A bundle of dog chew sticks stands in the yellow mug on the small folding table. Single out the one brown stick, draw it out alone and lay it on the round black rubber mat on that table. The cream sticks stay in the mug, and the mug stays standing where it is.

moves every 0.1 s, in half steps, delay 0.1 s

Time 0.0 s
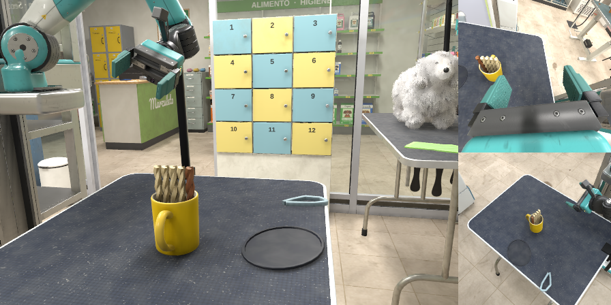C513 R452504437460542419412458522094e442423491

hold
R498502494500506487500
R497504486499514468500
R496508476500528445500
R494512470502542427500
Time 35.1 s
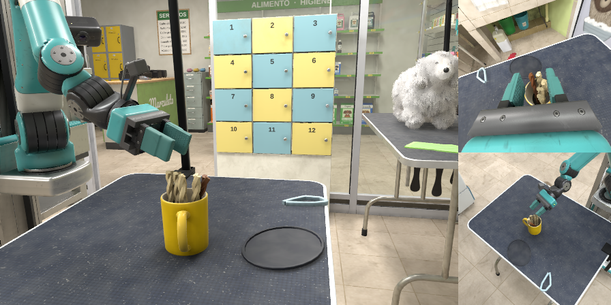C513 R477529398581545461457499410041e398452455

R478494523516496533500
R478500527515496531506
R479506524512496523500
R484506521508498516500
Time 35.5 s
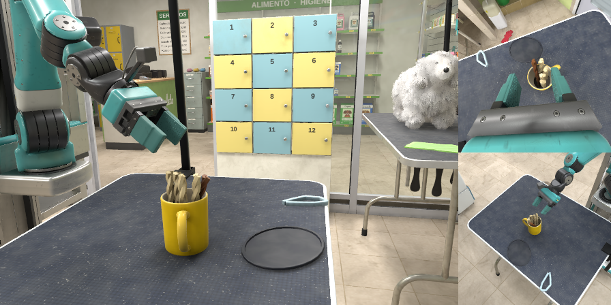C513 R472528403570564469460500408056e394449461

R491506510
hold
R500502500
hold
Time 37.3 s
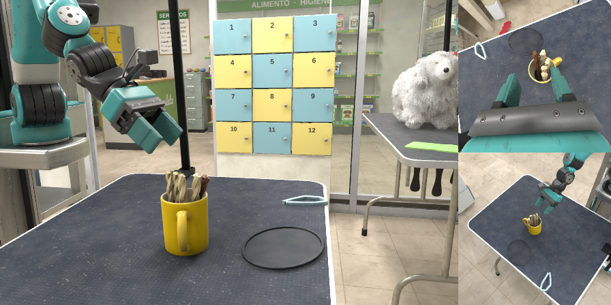C513 R471529404568567470460500408056e401436453

Re516480479
R500498500e513484483
Re509486488
hold
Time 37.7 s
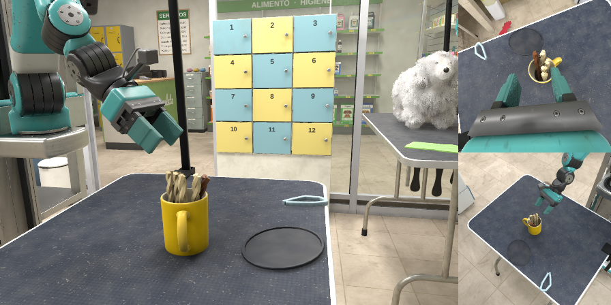C513 R471529404568567470460500408056e405432448

hold
hold
hold
R509498497503494508497
R521498493505490513493
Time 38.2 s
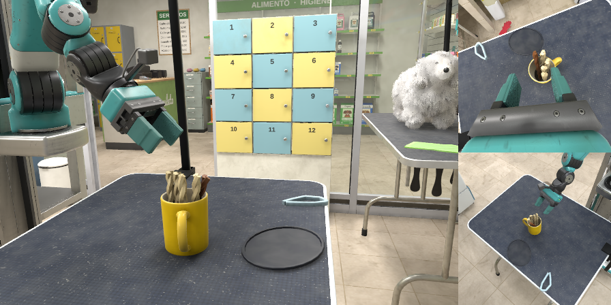C513 R471529404568567470460500408056e405431448

R530500489509484520500
R532500489511480526497
R531500487513478530500
R530500489510478528497
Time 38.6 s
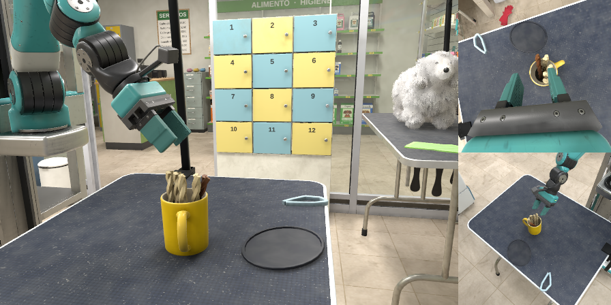C513 R476529402561577481470500405046e408433446

R528502490510476528500
R526504491513476530496
R525504491513478530500
R525506493512478528497
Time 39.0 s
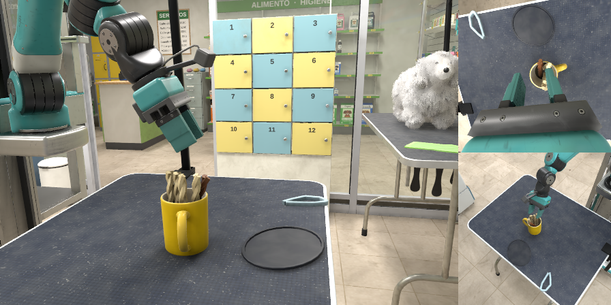C513 R483530400543590498487504401039e416439441

R525506493512478528500
R525508491513478530497
R525508493511476530500
R525512493510476528497
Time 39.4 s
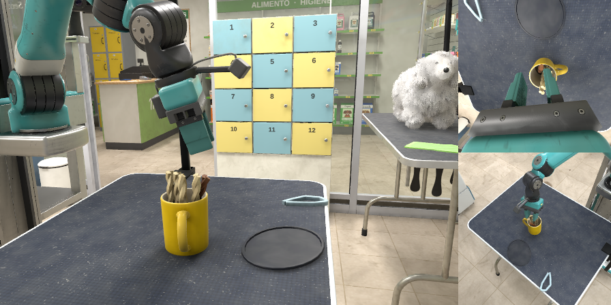C513 R488531398523597511502511401033e425448435

R525516493512478528500
R523522494512478528500
R516534497509480526500
R508544499507484521500
